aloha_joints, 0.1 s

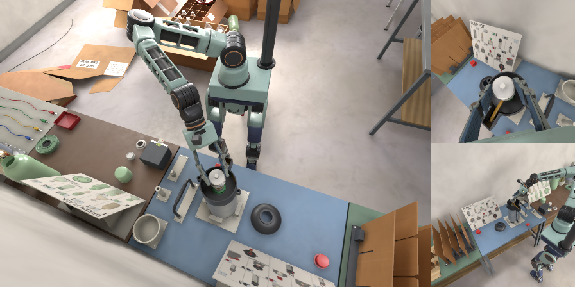R joints 76 66 96 125 103 -43 16, 538 41 355, 51 39 -77, 61 -79 0, 56. Torso joints 443. Base. Camera 809 174 1071, -47 -20 -86, -24 97 -9
[1.324, 1.143, 1.684, 2.178, 1.806, -0.743, 0.277, 0.41, 0.443, 0.000, 0.000, 0.000]

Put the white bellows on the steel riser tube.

[1.320, 1.147, 1.665, 2.184, 1.786, -0.729, 0.286, 0.34, 0.443, 0.000, 0.000, 0.000]
